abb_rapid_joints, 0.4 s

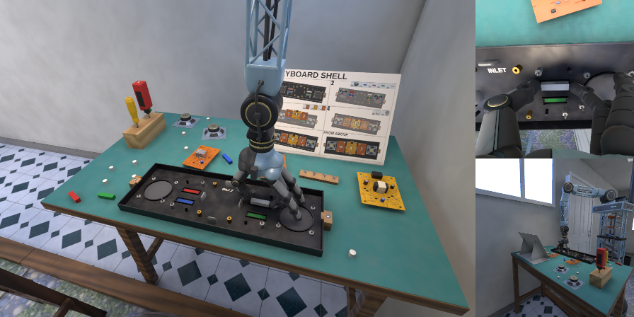R joints 26 77 1 106 52 -3 4, 518 -225 28, -3 -1 -100, 13 -99 1, 55, tips 0 -40 176, 30 111 167, 0 39 178, -30 111 167. Torso joints 909. Base. Camera 87 -413 523, 69 41 -60, 48 -88 -4
MoveAbsJ [26.2,77.3,0.7,105.6,52.5,-2.5,4.1], vmax, fine, tool0;
g_MoveTo 55.4;
Set_thumb [0.0,-40.1,175.8];
Set_index [30.3,111.2,167.1];
Set_middle [0.0,38.6,178.1];
Set_ring [-30.3,111.2,167.2];
Set_torso [909.3];
Set_base [0.0,0.0,0.0];

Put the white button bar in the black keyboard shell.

MoveAbsJ [25.9,75.5,0.6,107.3,52.5,-2.5,4.3], vmax, fine, tool0;
g_MoveTo 61.3;
Set_thumb [0.0,-44.0,175.8];
Set_index [30.3,113.2,165.7];
Set_middle [0.0,40.2,178.1];
Set_ring [-30.3,113.2,165.7];
